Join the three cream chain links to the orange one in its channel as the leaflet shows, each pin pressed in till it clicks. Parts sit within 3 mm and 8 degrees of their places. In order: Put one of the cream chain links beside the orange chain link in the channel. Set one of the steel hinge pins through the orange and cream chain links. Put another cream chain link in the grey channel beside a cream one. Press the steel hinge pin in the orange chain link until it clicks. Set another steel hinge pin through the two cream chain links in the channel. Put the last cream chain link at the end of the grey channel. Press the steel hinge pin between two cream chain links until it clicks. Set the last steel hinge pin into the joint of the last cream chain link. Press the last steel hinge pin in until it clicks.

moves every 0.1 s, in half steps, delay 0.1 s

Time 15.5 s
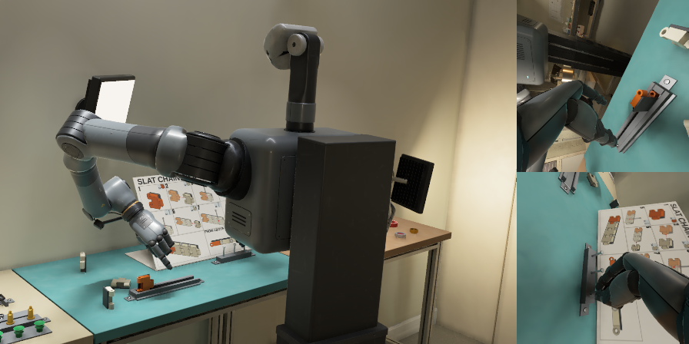C511 R496654733494593537402500483000t517538624i524554624m506556625r487541561e589607664 L441641651542583537436498577055t516502625i528403626m506459580r487460565e405550582

Lm500499497
hold
Rt499504499m500495498
hold
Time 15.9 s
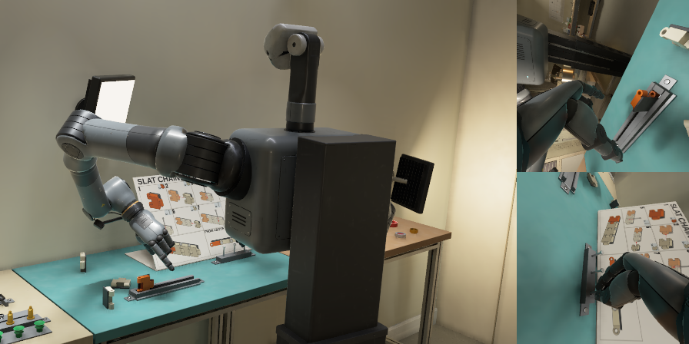C511 R496654733494593537402500483000t517538624i524554624m506556625r487541561e589607664 L441641651542583537436498577070t517512622i529395623m506457575r487460567e405550582

hold
hold
hold
hold
L496492500496494505500t500491502i499506502
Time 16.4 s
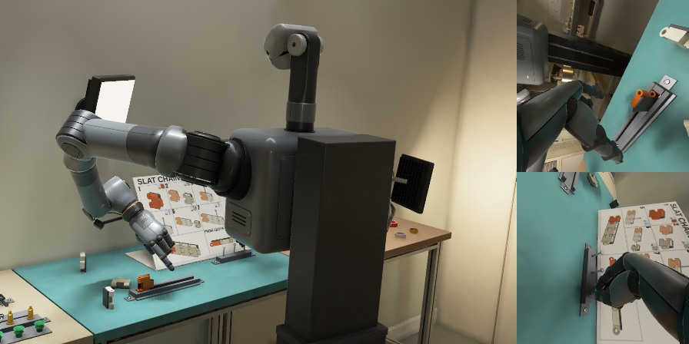C511 R496654733494593537402500483000t517538624i524553624m506556625r487541561e589607664 L441641651542583537436498577070t517513622i529395623m506457575r487460567e405550582

L491484500489484509500t500485502i499513502
L486482503485474513500t500482501i498516501
L481488504481464515500t500487500i499512500
L479494503481456515500t500494500i499510500
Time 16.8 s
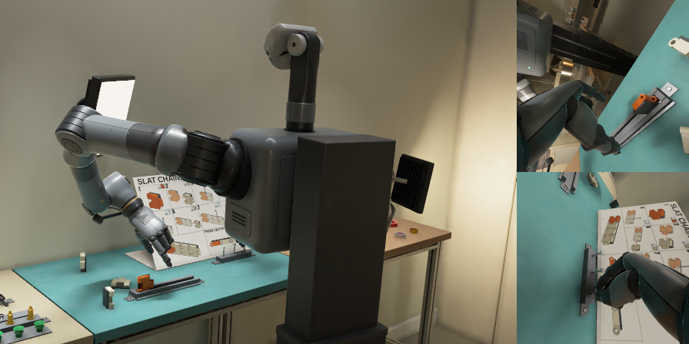C511 R496654733494593537402500483000t517538624i524553624m506556625r487541561e589607664 L438638651530589535425499566047t517497624i528410625m506457575r487460567e405546581

L474496503483450514500t500495500i500505500
Rt500505498 L473498501487448514500t500496500i500504500
Rr500500499 L471498502493448511500t500495500i500499500
Rm500495498 L471500502496446509500t500492500i500503500m500500498r500500499
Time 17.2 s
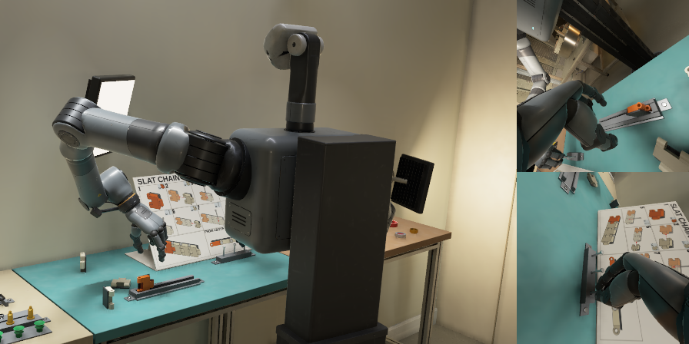C511 R496654733494593537402500483000t517538624i524553624m506556625r487541561e589607664 L431638652505595531404495529037t517490623i527416625m506457575r487460567e404542576

L472500504499444510500t500501500i500501500m500499500r500499500
L471500505503446505500t500498500i500505500m500500499r500500499
L470500503505446502500t500503500i500501500m500500501r500500501
L469502502507444496500
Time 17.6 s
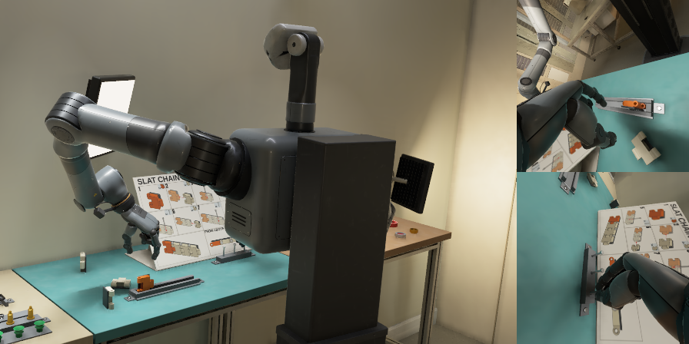C511 R496654733494593537402500483000t517538623i524553624m506556625r487541560e589607664 L424638653490595530401492493034t517488623i527419625m506456574r487460566e402540567

L467502503508446493500i500499500
L467504503507448489500
L465506504508448482500
L467508503507450475500
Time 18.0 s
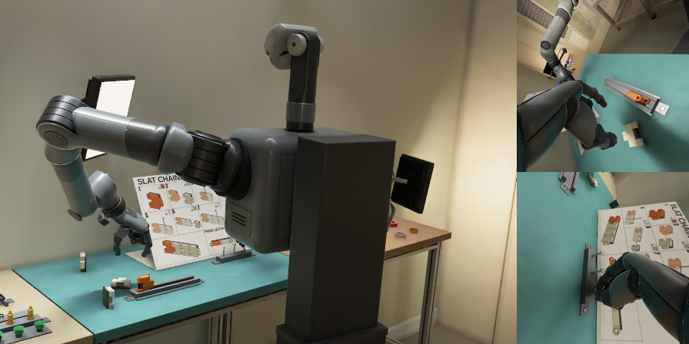C511 R496654733494593537402500483000t517538623i524553624m506556625r487541560e589607664 L417639653484594529412500452035t517489624i527419625m506456575r487460567e401543558

L467510503505454472500
L467512503501456469500
L470512503496458465500
L472512504494460462500
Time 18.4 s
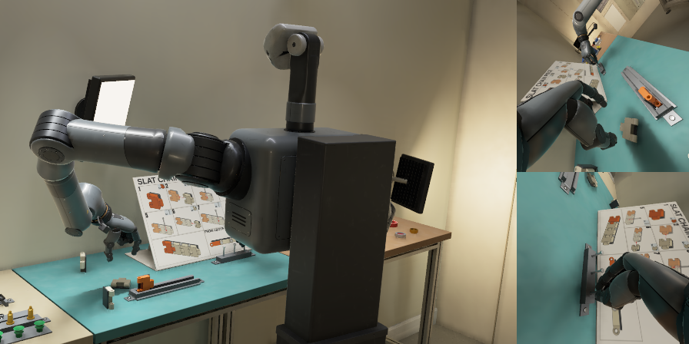C511 R496654733494593537402500483000t517538623i524553624m506556625r487541560e589607664 L410641654496596526436518425035t517489623i527418625m506456575r487460567e400550552

L474514503492462461500
L474514503489464460500
L477516504485468458500
L479518503482472457500
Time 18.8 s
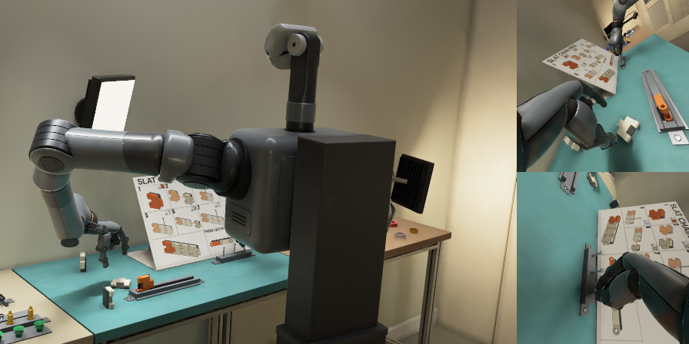C511 R496654733494593537402500483000t517538623i524553624m506556625r487541560e589607664 L404645654523595520471526408035t517489623i527418625m506456575r487460567e400554555

L481518504480474456500
L483518503477476456500
L485518502475478457500
L488518502475482459500
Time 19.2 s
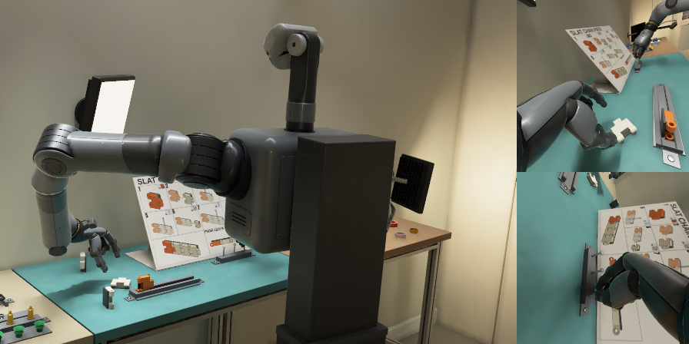C511 R496654733494593537402500483000t517538623i524553624m506556625r487541560e589607664 L402648655548587512493518402035t517489623i527418625m506456575r487460567e400557563

L490516503477486463500
L494516501483492470500
L496516500488494479500
L497510499494498490500
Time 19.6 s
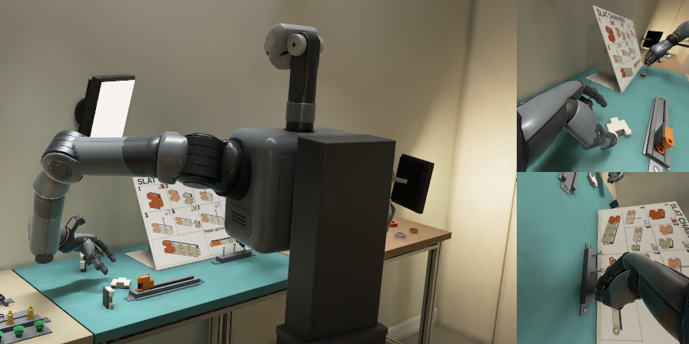C511 R496654733494593537402500483000t517538623i524553624m506556625r487541560e589607664 L401651655568573505504503400035t517489624i527418625m506456575r487460567e401563571

L500502500498500497500
hold
hold
hold
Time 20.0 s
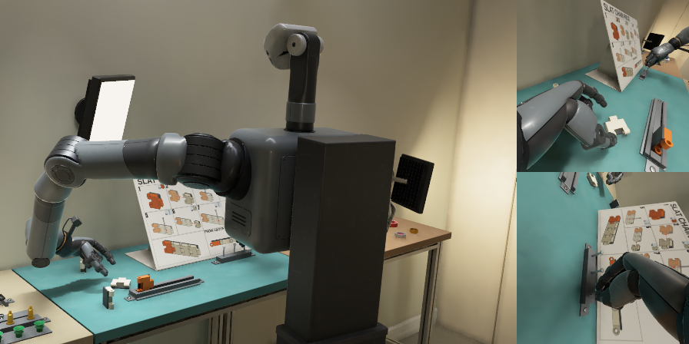C511 R496654733494593537402500483000t517538623i524553624m506556625r487541560e589607664 L401652655571571504505500400035t517489623i527418625m506456575r487460567e402563572

hold
L497500499
hold
L499502498
hold
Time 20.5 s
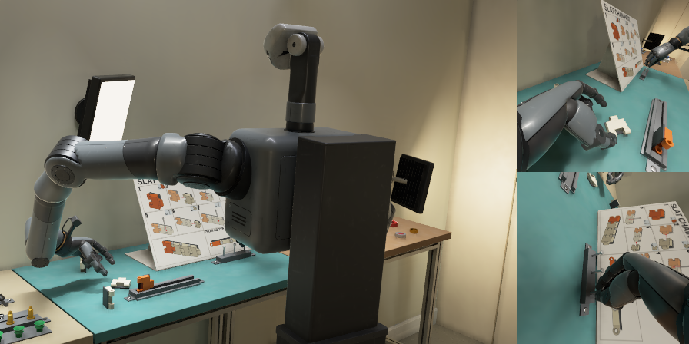C511 R496654733494593537402500483000t517538623i524553624m506556625r487541560e589607664 L400652655571571504505500400035t517489623i527418625m506456575r487460567e402564572

hold
hold
L511514499
L520530498
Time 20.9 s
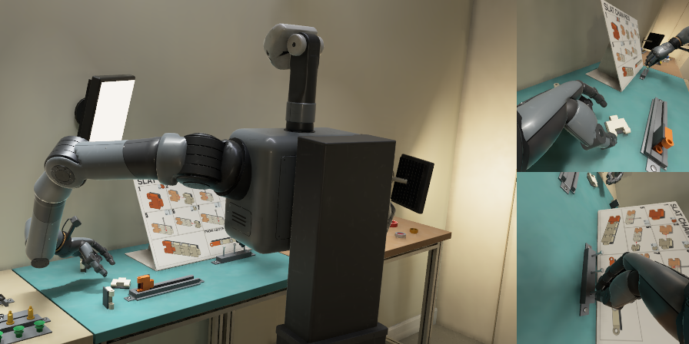C511 R496654733494593537402500483000t517538623i524553624m506556625r487541560e589607664 L402654655571571504505500400035t517489623i527418625m506456575r487460567e402564572

L520534498
L514532501
L512528500
L509522500
